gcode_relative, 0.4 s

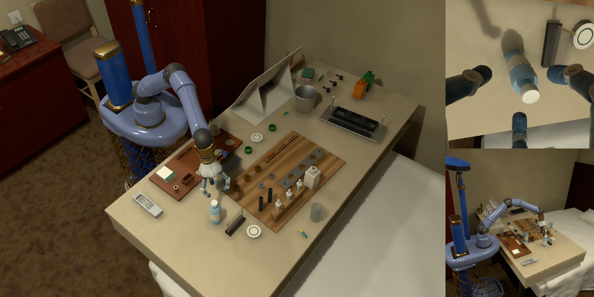R 652 -149 1041, 21 -6 -98, 87 -45 21, 65, tips 0 -41 146, 35 20 146, -35 20 147. Base. Camera 1356 -792 2332, -47 47 -74, 74 67 -5

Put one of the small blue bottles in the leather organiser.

G91 G1 X24.1 Y-25.2 Z-4.0 A1.8 B-1.4 C-7.7 S64.7
